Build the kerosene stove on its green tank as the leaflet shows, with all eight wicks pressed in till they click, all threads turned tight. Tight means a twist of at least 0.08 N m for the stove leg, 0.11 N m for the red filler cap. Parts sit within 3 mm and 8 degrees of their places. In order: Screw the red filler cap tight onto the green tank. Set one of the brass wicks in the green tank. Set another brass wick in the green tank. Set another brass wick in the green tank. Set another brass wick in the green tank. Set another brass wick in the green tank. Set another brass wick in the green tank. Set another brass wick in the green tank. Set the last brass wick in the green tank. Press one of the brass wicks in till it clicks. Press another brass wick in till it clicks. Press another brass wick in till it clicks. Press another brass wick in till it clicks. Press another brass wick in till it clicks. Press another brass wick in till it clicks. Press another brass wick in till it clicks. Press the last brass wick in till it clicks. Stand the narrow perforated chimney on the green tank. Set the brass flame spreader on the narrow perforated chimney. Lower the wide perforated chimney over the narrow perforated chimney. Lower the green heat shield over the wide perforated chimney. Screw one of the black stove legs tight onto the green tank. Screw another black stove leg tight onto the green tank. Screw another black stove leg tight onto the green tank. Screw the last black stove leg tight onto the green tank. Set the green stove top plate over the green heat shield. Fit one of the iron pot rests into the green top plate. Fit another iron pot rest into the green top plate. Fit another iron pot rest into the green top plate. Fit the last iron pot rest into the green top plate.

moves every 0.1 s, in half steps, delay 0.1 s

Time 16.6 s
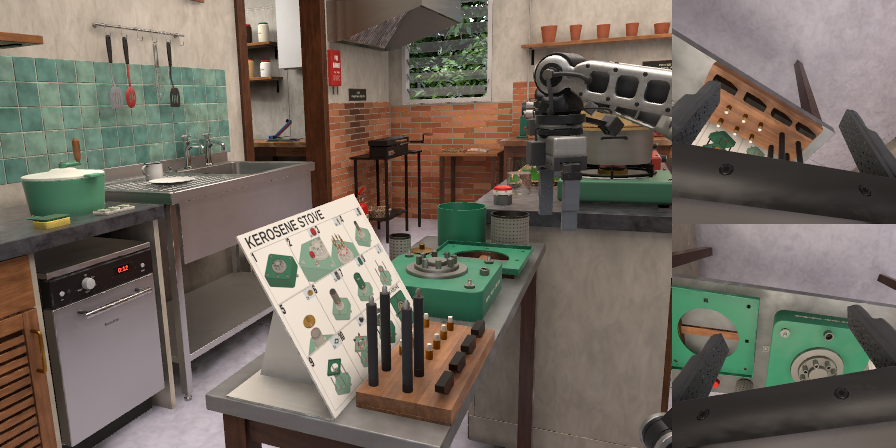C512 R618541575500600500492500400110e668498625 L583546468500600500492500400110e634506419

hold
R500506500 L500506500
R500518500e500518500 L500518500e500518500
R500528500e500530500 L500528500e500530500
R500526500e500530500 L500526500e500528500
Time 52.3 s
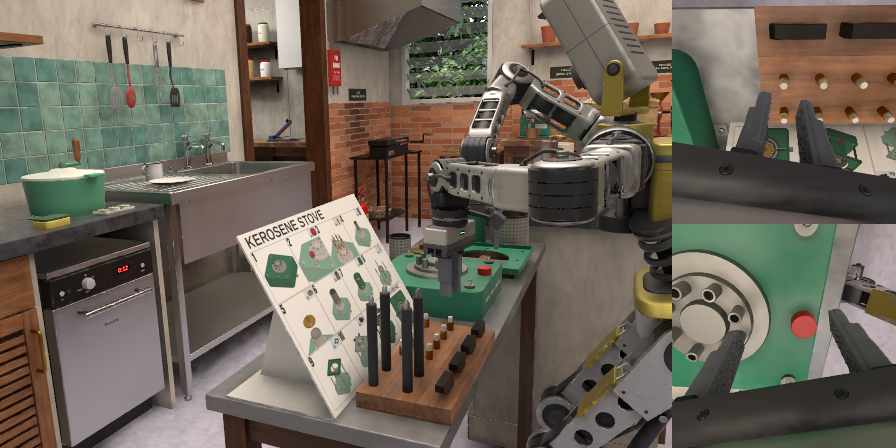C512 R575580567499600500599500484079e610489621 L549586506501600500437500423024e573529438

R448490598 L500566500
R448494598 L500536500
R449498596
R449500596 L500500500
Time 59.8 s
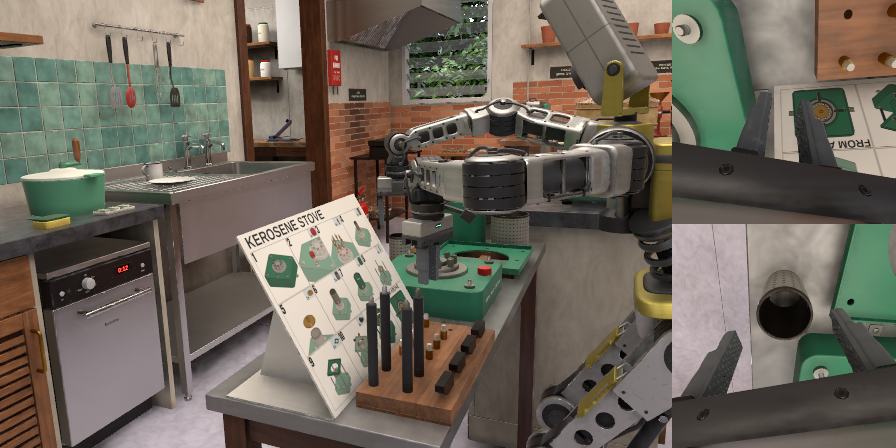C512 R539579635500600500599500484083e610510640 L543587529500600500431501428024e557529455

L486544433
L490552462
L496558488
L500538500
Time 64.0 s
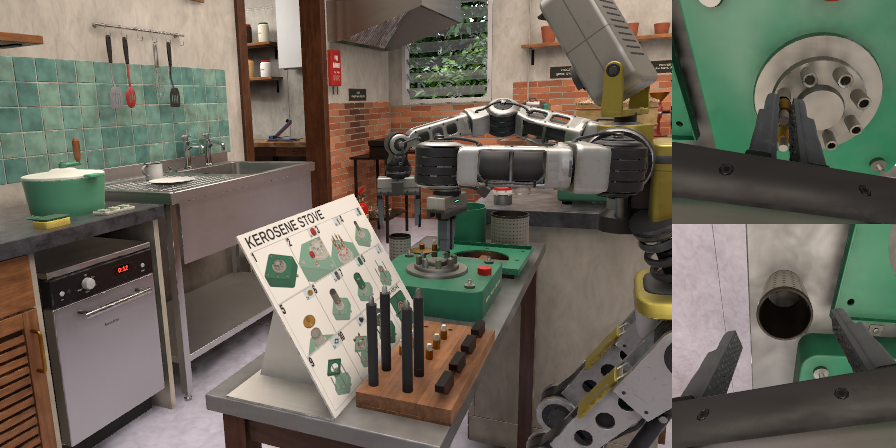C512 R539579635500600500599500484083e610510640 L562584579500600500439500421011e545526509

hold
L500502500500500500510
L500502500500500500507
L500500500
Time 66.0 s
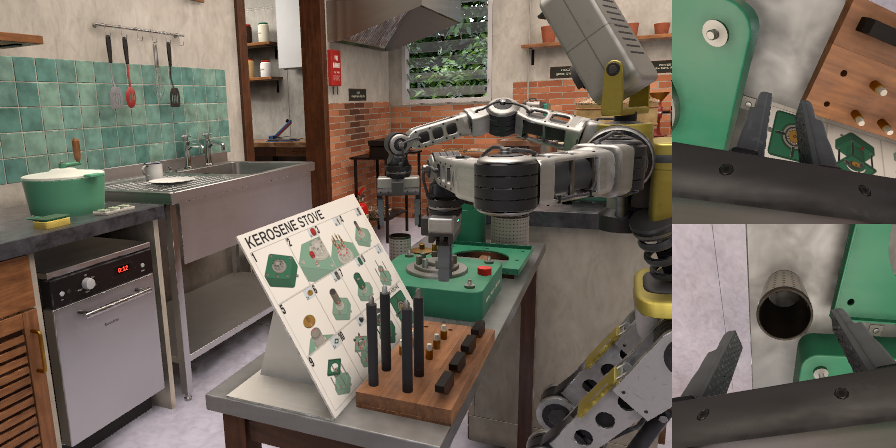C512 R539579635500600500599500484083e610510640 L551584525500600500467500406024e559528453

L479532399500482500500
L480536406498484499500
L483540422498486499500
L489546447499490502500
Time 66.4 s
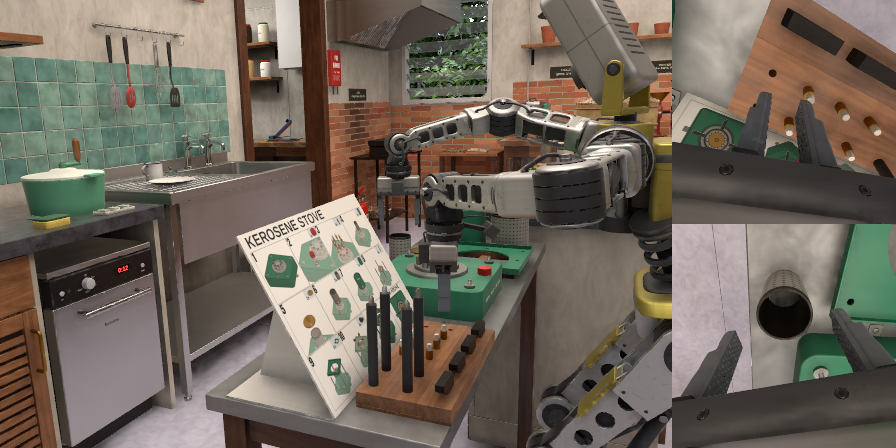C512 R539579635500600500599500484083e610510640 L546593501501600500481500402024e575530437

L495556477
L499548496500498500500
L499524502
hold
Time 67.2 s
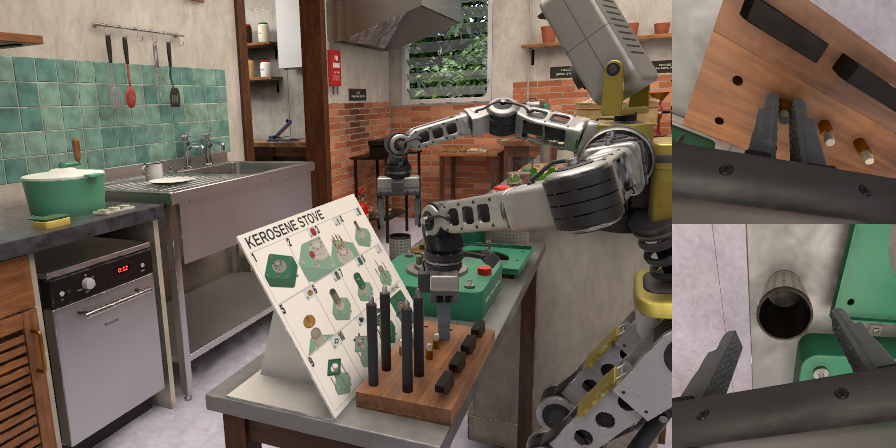C512 R539579635500600500599500484083e610510640 L545603496500600500484500401011e578531435

hold
L500498500
L500480500
L501462504
L500456530500498500500
L501456558500494500500
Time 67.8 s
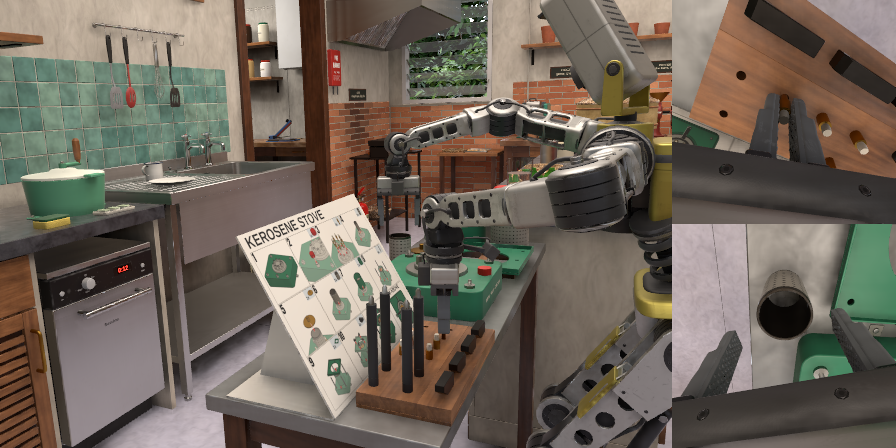C512 R539579635500600500599500484083e610510640 L545600496500600500484500401011e579530434

L503458582498490499500e434496547
L504462597500490500500e423490566
L504464603500490500500e423488574
Re501502498 L504466603500490500500e430488583
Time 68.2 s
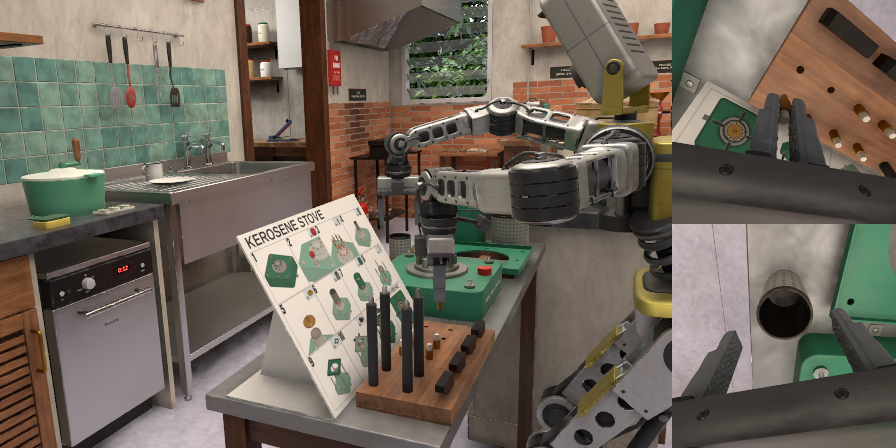C512 R539579635500600500599500484083e610510640 L545589513500600500490500400011e566529444

L503468605500490500500
L503468605502488501500
L503468605502488501500
L504468603500490500500
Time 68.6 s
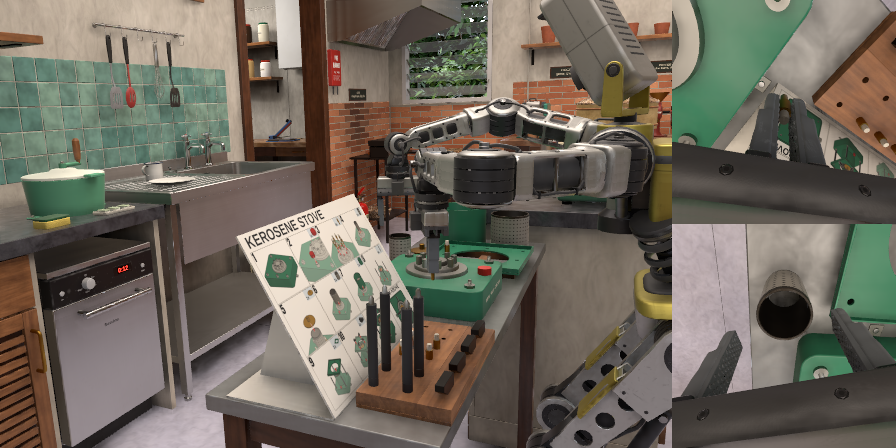C512 R539579635500600500599500484083e610510640 L546582536500600500499500400011e552526464

L505470604500490500500e471480600
L505474606502490501500e480478603
L502478607502490501500
L504486603502490501500
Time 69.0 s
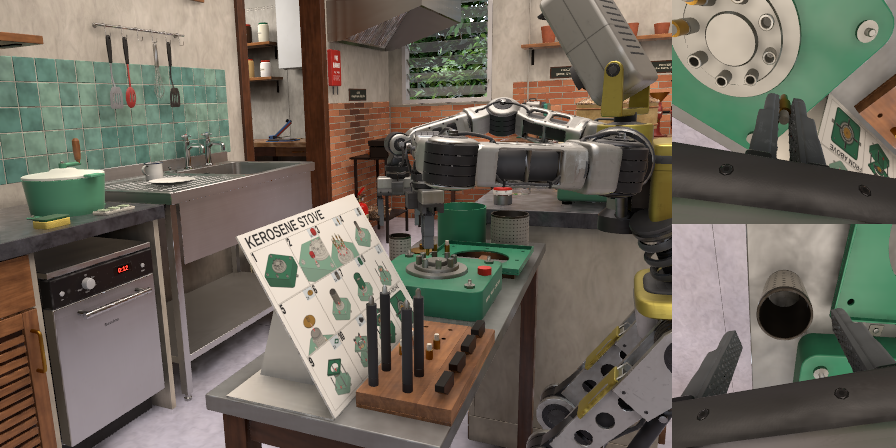C512 R539579635500600500599500484083e610510640 L547575559500600499507499400011e545522488

L503504586502492501500
L501520562502494501500
L499524532
L501520509
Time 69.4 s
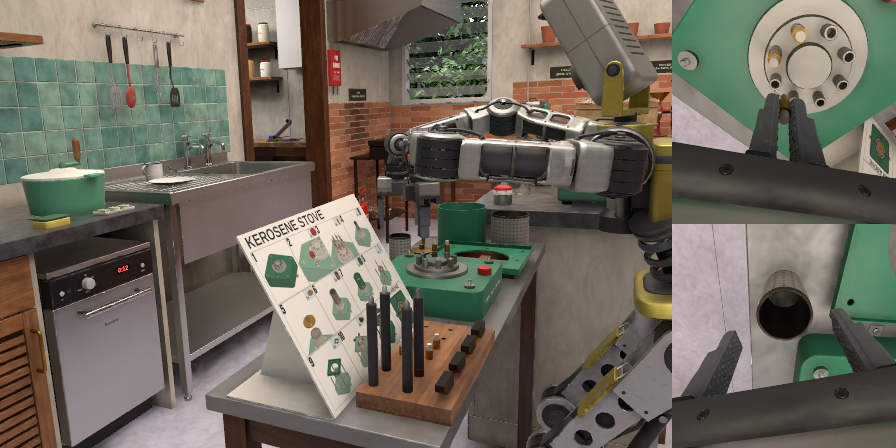C512 R540579635500600500599500484083e610510640 L548576578500600500513500401011e545523506

L500510500
hold
hold
hold
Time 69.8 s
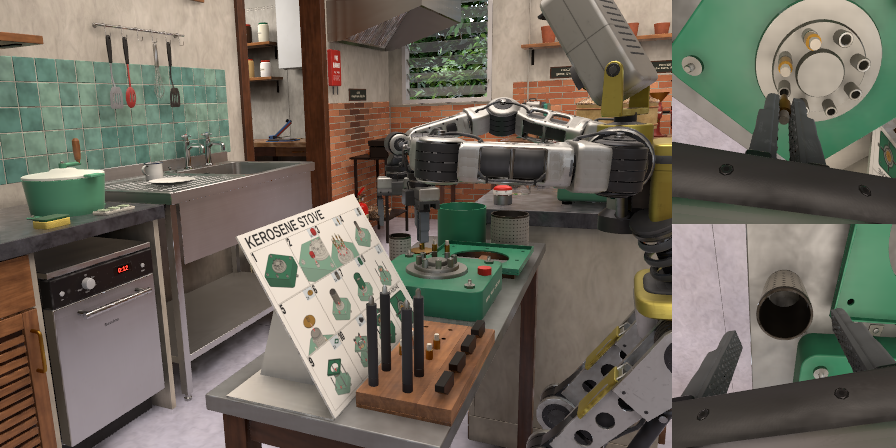C512 R539579635500600500599500484083e610510640 L548578580500600500514500401011e545524507

L500508500
L500514500
L500516500
L500518500
L500520500
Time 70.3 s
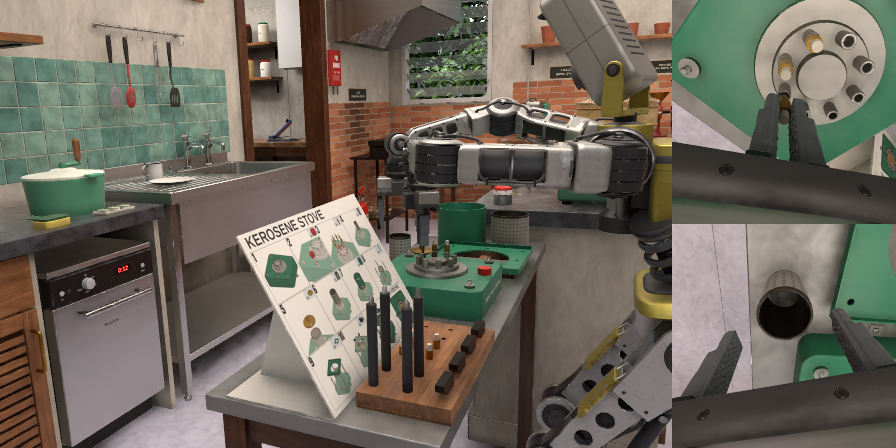C512 R539579635500600500599500484083e610510640 L548581580500600500514500401011e545525507

L501518498
L500510500
L500504500
hold
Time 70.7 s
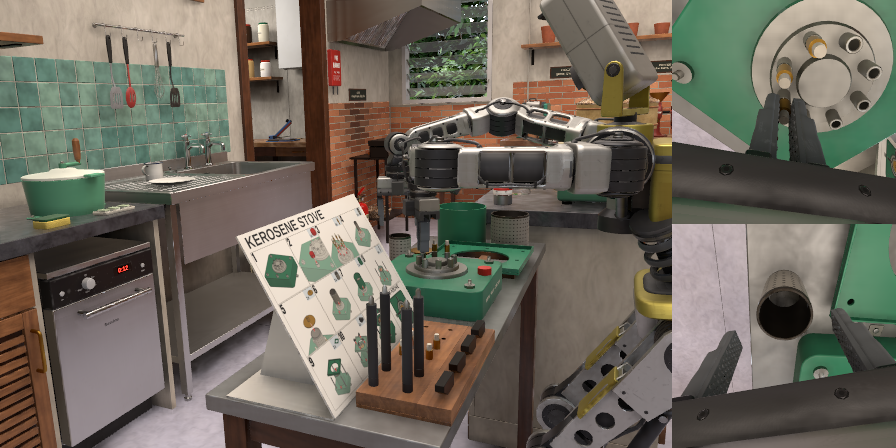C512 R539579635500600500599500484083e610510640 L548584579500600500514500401011e545527507

hold
L500502500500500500510
L500502500498500499507
hold
hold
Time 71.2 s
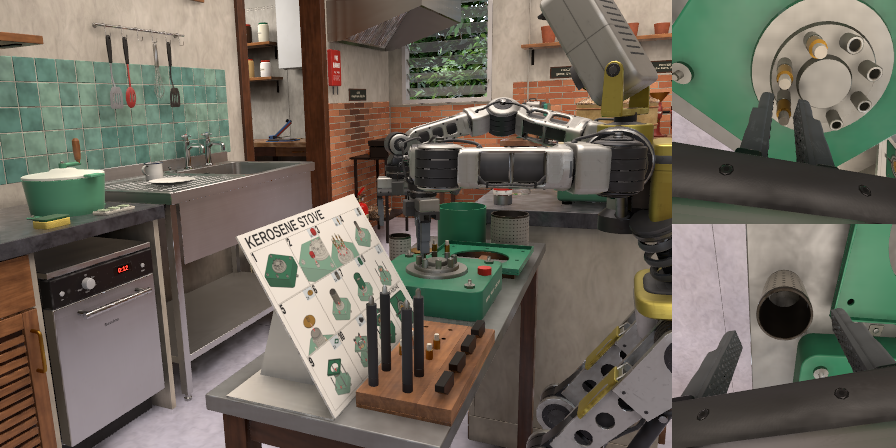C512 R539579635500600500599500484083e610510640 L548584579500600500514500401018e545527508

L500484500
L500458500e501476498
L498448487502506501500e500468483
L493458466500516500500
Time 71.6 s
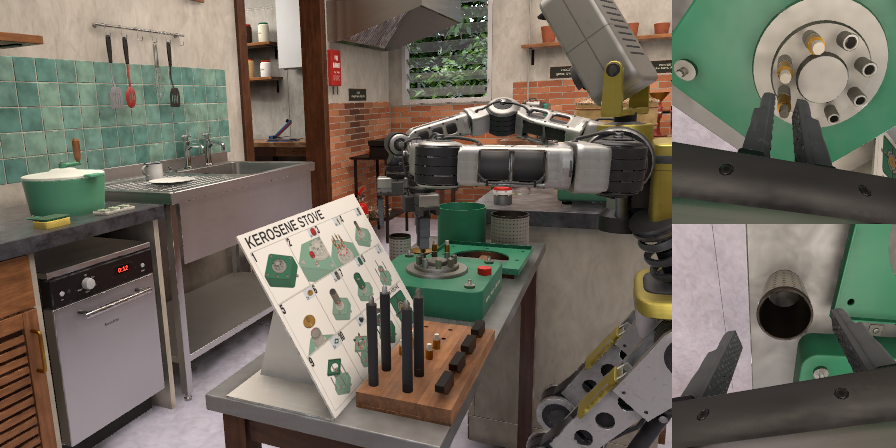C512 R539579635500600500599500484083e610510640 L548580580500600500514500401018e545525508

L489478443501526498506
L486496425500534500500
L486510414500536500500
L487516412498536499500
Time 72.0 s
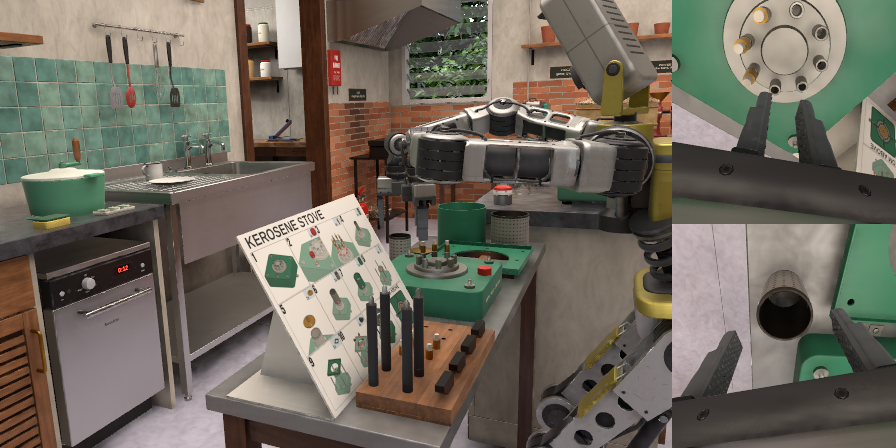C512 R539579635500600500599500484083e610510640 L546574570500600501499501400024e544522495

L486518414498536499500
L485522416500536500500
L485524416500536500500e524506421
L483524416498536499500
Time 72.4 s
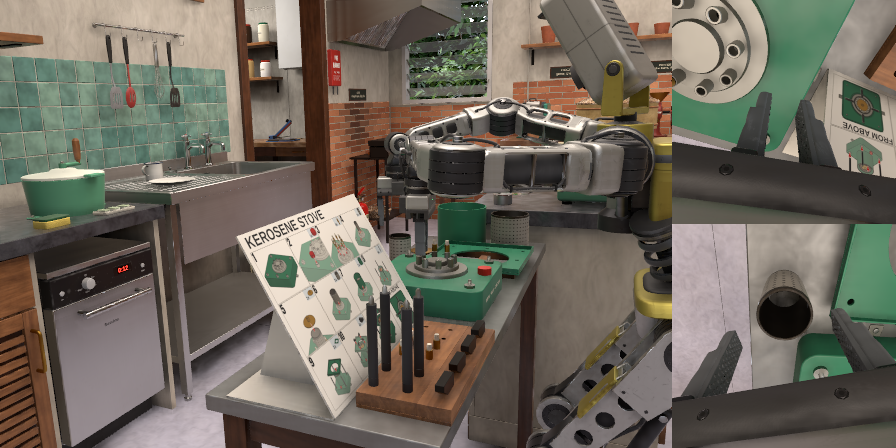C512 R539579635500600500599500484083e610510640 L542579549500600501468501405024e547526476

L485522416500536500500
L486524414500536500500
L486524414498536499500
L485526416498536499500
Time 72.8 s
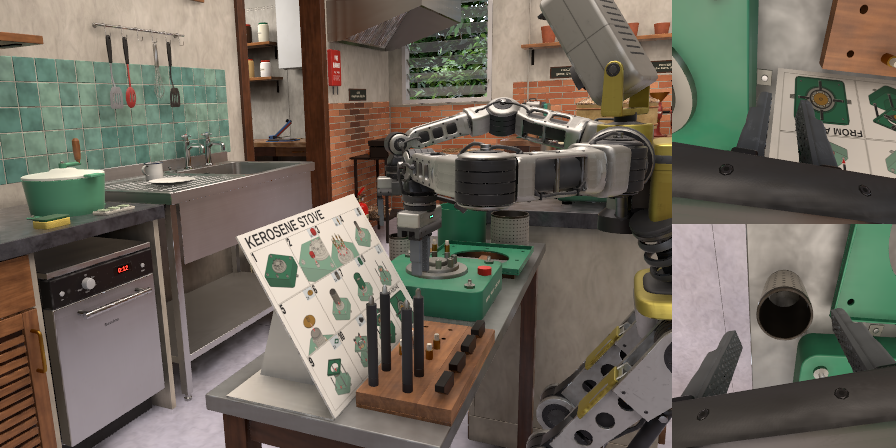C512 R539579635500600500599500484083e610510640 L539584530500600501443501418024e555528459

L485528418500536500500
L487530419500536500500
L487532423500536500500
L488536432499534502500
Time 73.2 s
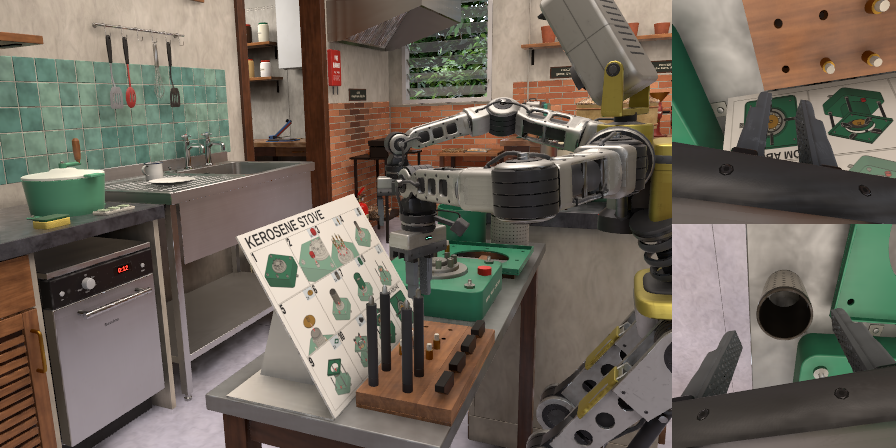C512 R539579635500600500599500484083e610510640 L536590511500600500423501436024e565530445

L492544452499524502500
L497556478
L499548496498502499500
L499524502
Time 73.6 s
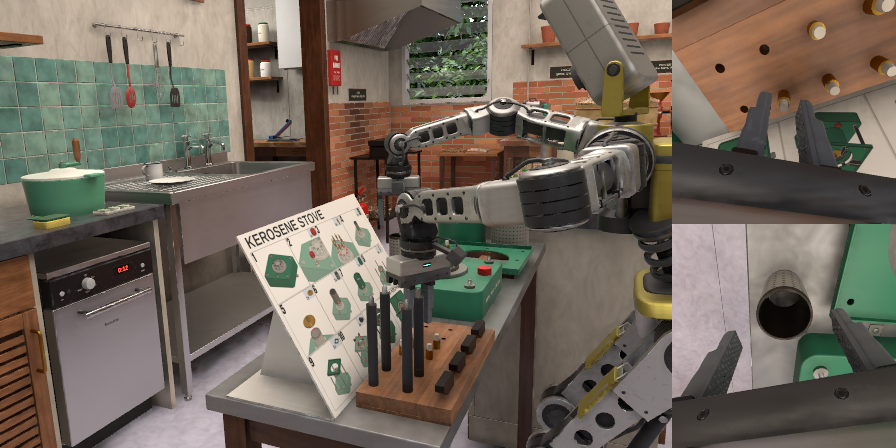C512 R540579635500600500599500484083e610510640 L534600501500600500413500451024e571531440

hold
hold
hold
L500498500500500500476
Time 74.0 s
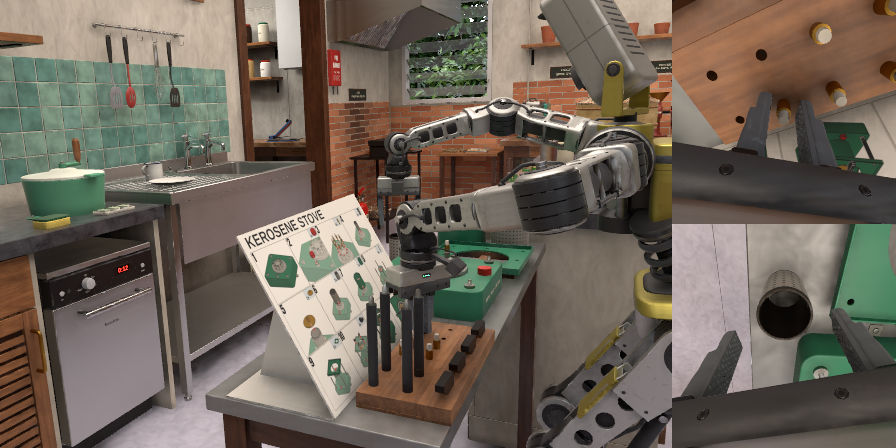C512 R539579635500600500599500484083e610510640 L534603501500600500413500451024e570532441

hold
L500500500
hold
L500490500
L500472500
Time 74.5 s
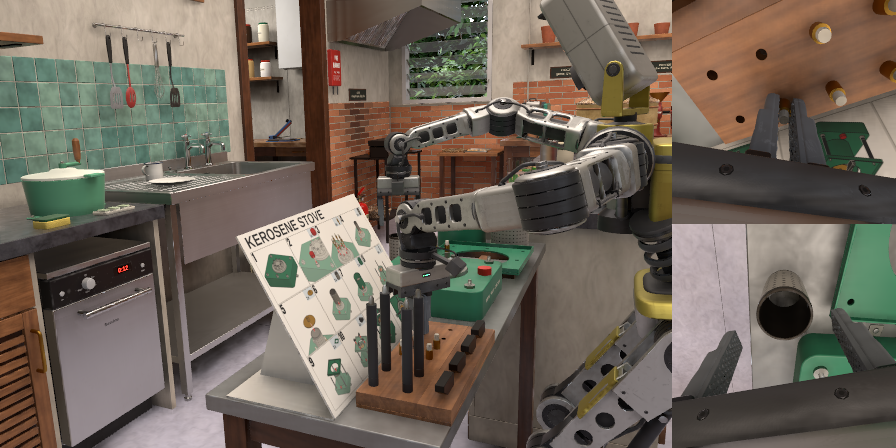C512 R539579635500600500599500484083e610510640 L534603501500600500413500451011e570532441

L506458513
L515458535
L524462557e470490525
L532464577e459490536
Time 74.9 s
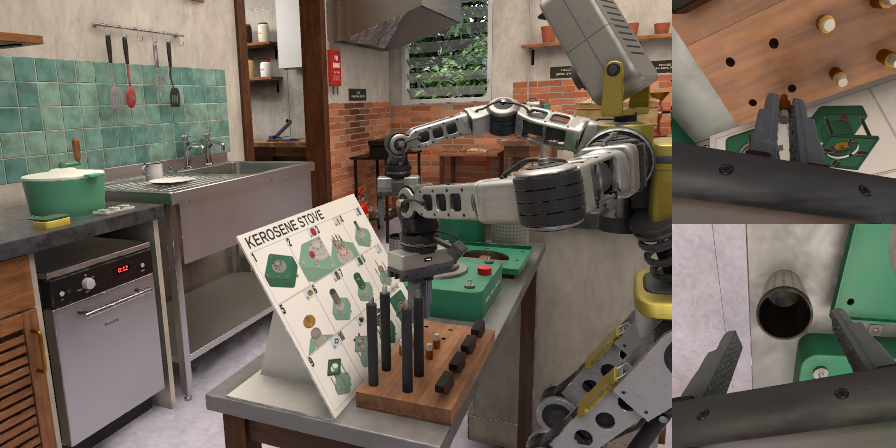C512 R539579635500600500599500484083e610510640 L536596504500600500413500451011e569531441

L536466585e450490550
L537468587
L537470587
L537472587
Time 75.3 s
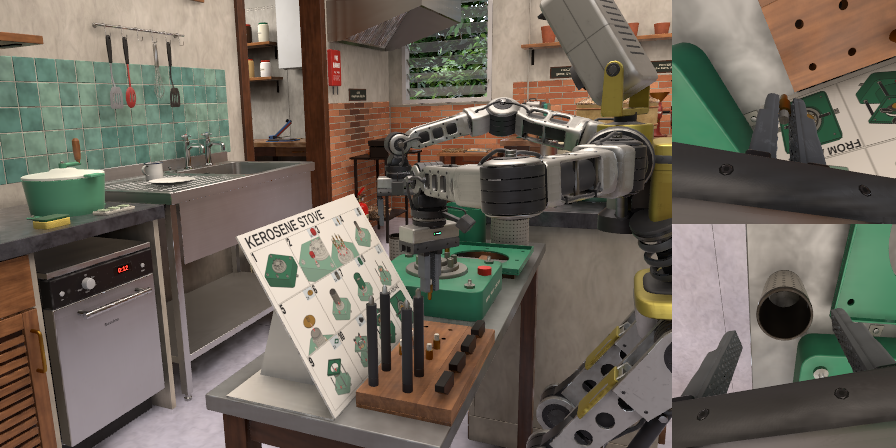C512 R539579635500600500599500484083e610510640 L543588522500600499413500451011e559529452

L539474588
L539474588e461482586
L537474587
L537474587
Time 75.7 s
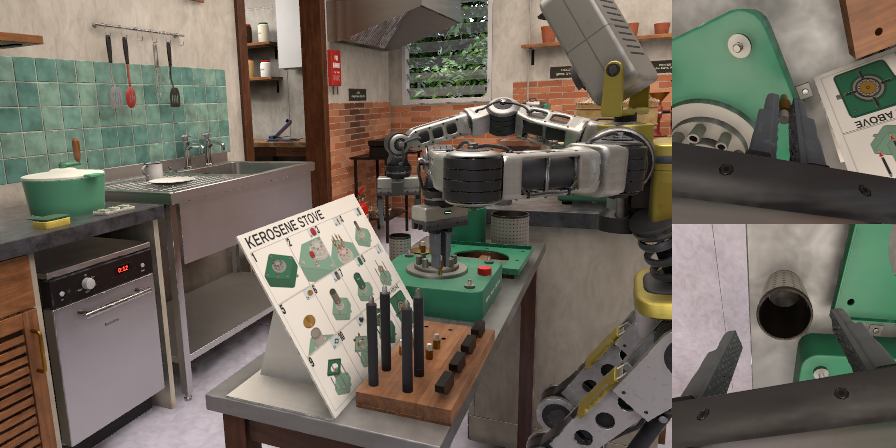C512 R539579635500600500599500484083e610510640 L551583539500600499413500451011e549526470

L538476590
L538478590
L533486580
L528498565
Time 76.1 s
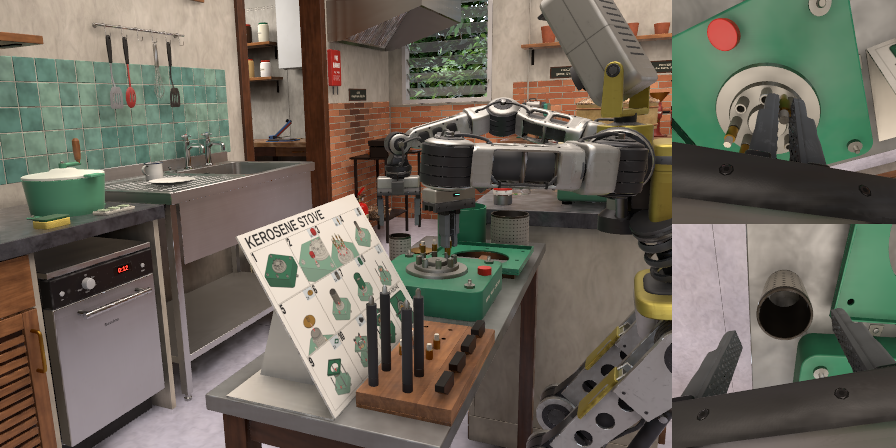C512 R539579635500600500599500484083e610510640 L560576562500600499413500451011e544523492

L519508543
L508516518
L501514503
hold
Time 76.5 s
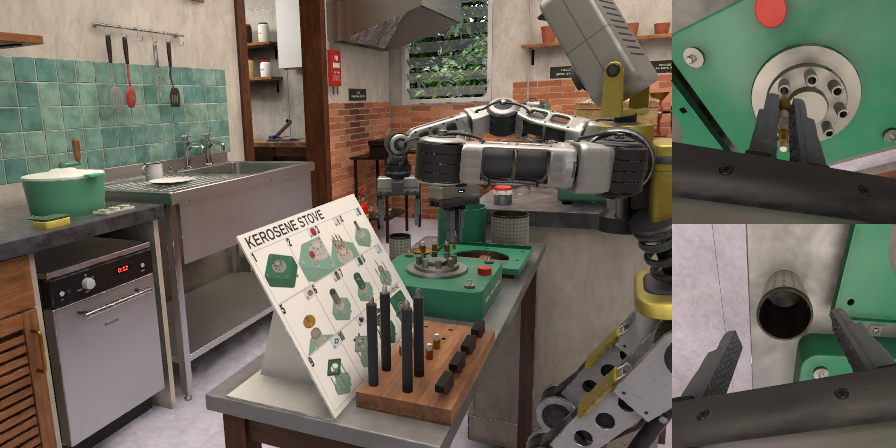C512 R539579635500600500599500484083e610510640 L564578572500600499413500451011e544524502

hold
hold
L500508500
L500514500
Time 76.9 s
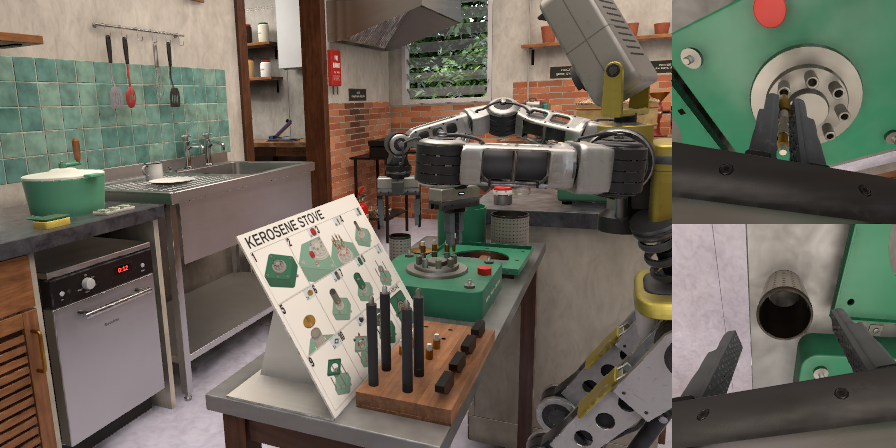C512 R539579635500600500599500484083e610510640 L564578571500600500413500451011e544524502

L500516500e500498500
L500516500e500498500
L500518500e499510497
L500520500e499512497
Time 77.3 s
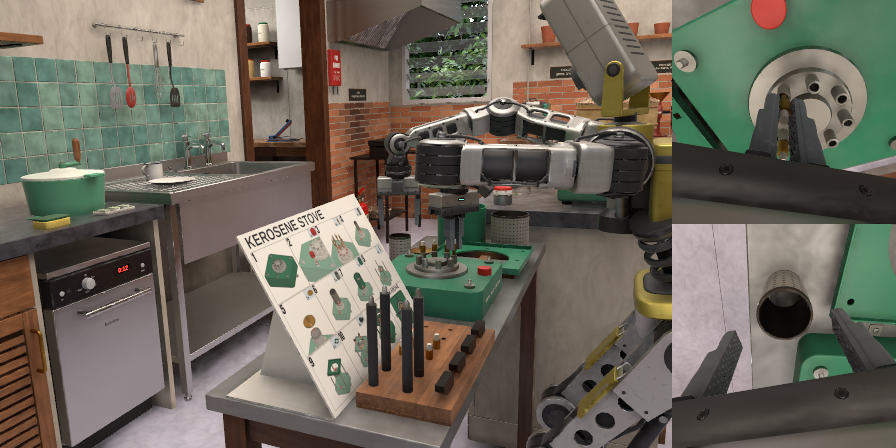C512 R540579635500600500599500484083e610510640 L564582571500600500413500451011e544525502

hold
L500504500
hold
hold
L500502500500500500510
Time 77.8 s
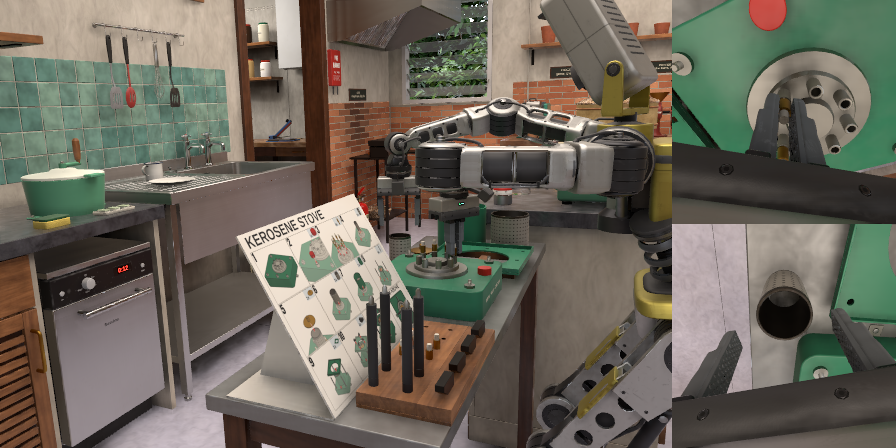C512 R540579635500600500599500484083e610510640 L564584571500600500413500451011e544526502

L500502500500500500507
hold
hold
L500484500
